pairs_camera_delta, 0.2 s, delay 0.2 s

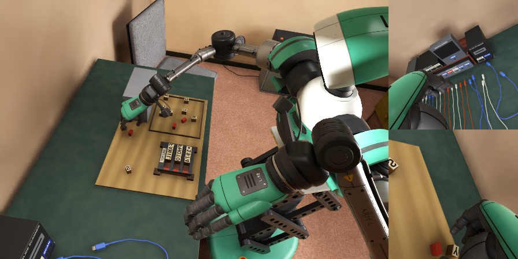R -242 -15 1090, -21 51 84, -87 29 -39, 22, tips 15 21 124, 15 73 126, 7 43 74, -10 40 66, -21 39 59. L 51 142 491, -12 66 74, 98 -6 21, 96, tips 15 12 123, 21 -106 124, 4 -106 125, -13 -107 122, -28 -104 102. Base. Camera 902, 12 -66 -74

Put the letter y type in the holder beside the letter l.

R: position x=-45 y=-16 z=+37 rotation rx=+3.6 ry=-7.4 rz=-5.0 grip=+1 thumb thumb_x=+0 thumb_y=+0 thumb_z=+0 index index_x=+0 index_y=+0 index_z=+0 middle middle_x=+0 middle_y=+0 middle_z=+0 ring ring_x=+0 ring_y=+0 ring_z=+0 little little_x=+0 little_y=+0 little_z=+0 | L: position x=+0 y=+0 z=+0 rotation rx=+0.0 ry=+0.0 rz=+0.0 | base forward=+0 left=+0 turn_left=+0.0
